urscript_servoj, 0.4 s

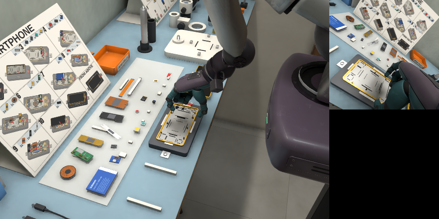R joints 10 63 -24 133 -37 -60 18, 363 -116 54, 0 3 -100, 100 2 1, 42, tips 15 8 119, 15 86 121, 6 44 75, -10 40 66, -21 39 59. Torso joints 856. Camera 189 556 674, 25 -71 -66, -94 -34 1
servoj([0.1667, 1.0998, -0.4269, 2.3130, -0.6541, -1.0459, 0.3184])
rq_move(143)
set_thumb([0.015, 0.008, 0.119])
set_index([0.015, 0.086, 0.121])
set_middle([0.006, 0.044, 0.075])
set_ring([-0.010, 0.040, 0.066])
set_little([-0.021, 0.039, 0.059])
set_torso([0.856])

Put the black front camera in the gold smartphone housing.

servoj([0.2697, 1.1111, -0.4166, 1.9705, -0.9775, -0.8699, 0.6358])
rq_move(213)
set_thumb([0.017, 0.026, 0.106])
set_index([0.017, 0.067, 0.107])
set_middle([0.006, 0.044, 0.074])
set_ring([-0.010, 0.040, 0.065])
